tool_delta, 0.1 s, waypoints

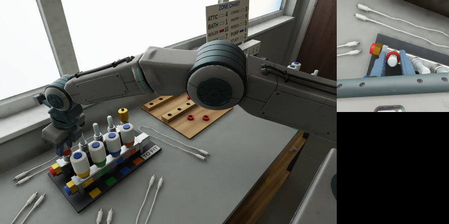R -317 465 468, -34 93 12, 35 0 94, 27. Base. Camera 571, 0 58 82, 100 0 0

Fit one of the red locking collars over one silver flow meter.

R500500501500500500510 B500500500
